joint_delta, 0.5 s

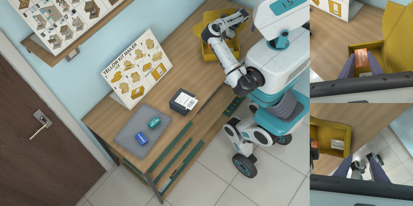R joints 148 61 -119 135 121 -79 107, 309 -201 181, 11 13 -98, -63 -76 -17, 59. L joints 111 -9 -109 84 89 -99 139, 476 10 107, 40 47 -79, 77 -64 1, 41. Torso joints 253. Base. Camera -392 933 1400, 50 -24 -83, -62 -77 -15

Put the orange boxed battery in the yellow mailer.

L442486462493459531529496 B500500500
